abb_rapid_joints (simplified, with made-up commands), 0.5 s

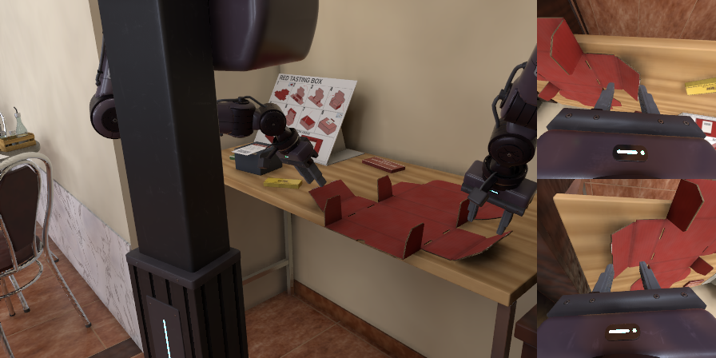R joints 5 91 -65 111 -6 -9 102, 329 -380 85, 40 19 -90, 8 97 24, 46. L joints -15 19 -29 107 -12 -50 26, 401 51 75, 45 -30 -84, 38 92 -12, 43. Torso joints 888. Base. Camera -561 -536 481, 75 58 -33, 59 -80 -6
T_ROB_R: MoveAbsJ [4.6,90.9,-64.6,111.1,-5.7,-9.2,102.0], v10, fine, tool0;
T_ROB_R: g_MoveTo 45.9;
T_ROB_L: MoveAbsJ [-15.4,19.0,-28.6,107.2,-11.8,-50.3,26.5], v10, fine, tool0;
T_ROB_L: g_MoveTo 43.2;
Set_torso [888.0];
Set_base [0.0,0.0,0.0];

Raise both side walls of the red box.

T_ROB_R: MoveAbsJ [1.5,88.0,-67.8,108.0,4.0,-10.7,108.0], v60, fine, tool0;
T_ROB_L: MoveAbsJ [-9.4,6.4,-13.1,96.8,-35.3,-55.3,39.0], v150, fine, tool0;
Set_base [0.1,0.1,0.0];
